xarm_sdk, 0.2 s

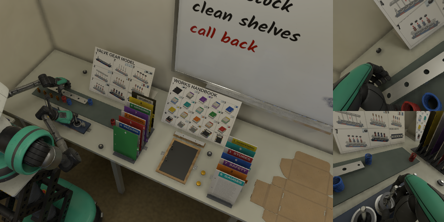R 429 41 45, 25 26 -93, 59 -81 -6, 24, tips 16 20 107, 17 73 108, 7 45 65, -10 42 58, -22 41 53. L 592 198 41, 0 0 -100, -100 -4 0, 58, tips 15 -10 125, 21 -83 126, 4 -83 125, -12 -84 122, -28 -86 109. Base. Camera -273 -937 1576, 54 25 -80, 46 -89 3
right.set_servo_cartesian([428.8, 41.5, 45.2, -176.2, -20.8, 34.6])
right.set_gripper_position(215)
right.move_thumb(16.2, 19.6, 107.0)
right.move_index(16.5, 73.0, 107.9)
right.move_middle(6.6, 44.7, 64.6)
right.move_ring(-10.1, 41.9, 57.9)
right.move_little(-21.9, 41.1, 52.7)
left.set_servo_cartesian([591.8, 197.6, 40.9, 179.7, 0.0, -87.8])
left.set_gripper_position(511)
left.move_thumb(15.2, -10.2, 124.8)
left.move_index(20.9, -82.8, 125.6)
left.move_middle(4.2, -83.1, 125.2)
left.move_ring(-12.4, -83.8, 121.7)
left.move_little(-27.5, -86.2, 109.2)
base.move(0.0, 0.0, 0.0)

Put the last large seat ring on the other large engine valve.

right.set_servo_cartesian([428.0, 41.6, 31.7, -176.1, -21.0, 34.6])
right.set_gripper_position(79)
right.move_thumb(16.3, 24.1, 105.5)
right.move_index(16.9, 68.0, 106.0)
right.move_middle(6.6, 44.7, 64.3)
right.move_ring(-9.8, 42.9, 56.1)
right.move_little(-20.9, 41.1, 51.6)
left.set_servo_cartesian([591.9, 197.5, 40.7, 179.7, 0.0, -87.8])
left.set_gripper_position(512)
left.move_thumb(15.3, -9.7, 124.8)
left.move_index(20.9, -83.0, 125.6)
left.move_middle(4.2, -83.0, 125.2)
left.move_ring(-12.4, -83.5, 121.7)
left.move_little(-27.4, -86.2, 109.3)
base.move(0.1, 0.2, 0.0)
